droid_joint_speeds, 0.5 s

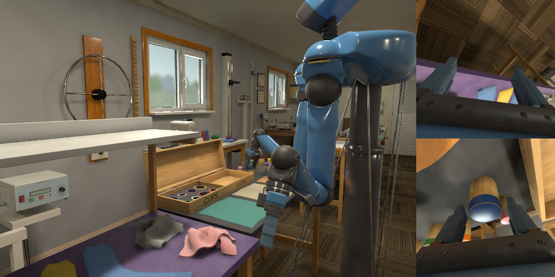R joints 41 0 123 1 -101 -1, 386 -478 62, 28 -23 -93, 64 76 0, 68. L joints 62 -6 134 0 -103 -62, 252 539 94, 20 37 -91, -4 93 37, 94. Torso joints 631. Base. Camera 236 1239 441, 23 -97 -12, -97 -23 -1

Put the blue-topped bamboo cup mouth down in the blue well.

[0.00, -0.01, -0.07, 0.00, 0.05, 0.00, 0.27, 0.00, 0.00, 0.00, 0.00, 0.00, 0.00, 0.00, 0.000, 0.000, 0.000, 0.000]
